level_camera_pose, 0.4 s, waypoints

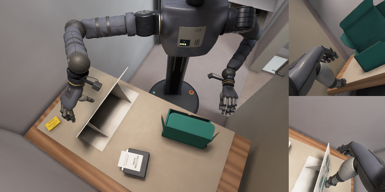R -305 624 269, 1 100 0, -64 1 -77, 96, tips 15 -9 124, 21 103 125, 4 103 126, -13 103 122, -28 102 103. L 374 859 349, -19 62 -76, 15 79 60, 67, tips 15 -6 124, 21 -88 126, 4 -88 125, -12 -88 122, -27 -87 110. Base. Camera 1782, -6 89 46, 100 7 0
R424656317501600500436501423096t500500500i500500500m500500500r500500500l500500500 L593715337481562424515579560067t500500500i500500500m500500500r500500500l500500500 B500500500

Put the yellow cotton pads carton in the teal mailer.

R390667320497600505428501430096 L593715337481562424515579560068l500498499
